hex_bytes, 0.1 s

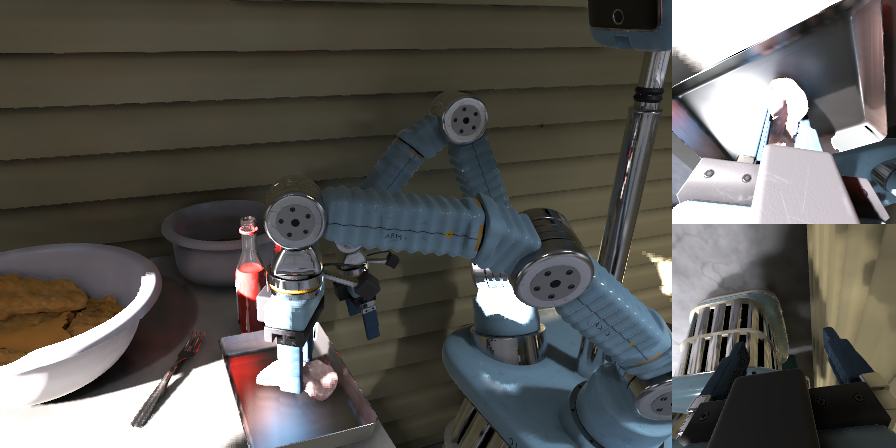R 69 642 1045, 20 98 7, -34 1 94, 94. L -45 440 588, 0 100 0, 24 0 97, 32. Camera 1206, 1 37 93, 100 -1 0

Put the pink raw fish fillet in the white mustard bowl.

8008008008008008000007DE81D768820808800ACA
